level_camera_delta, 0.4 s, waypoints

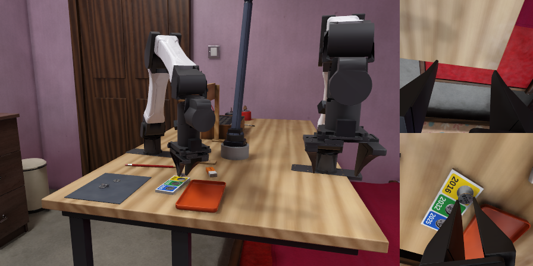R -48 273 791, -2 100 3, 91 0 41, 19. L 270 193 580, 2 100 -1, 96 -2 -29, 75. Camera 304, 0 20 98, 100 0 0

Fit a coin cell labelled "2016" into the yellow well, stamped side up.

R500503501500500500499 L500500500
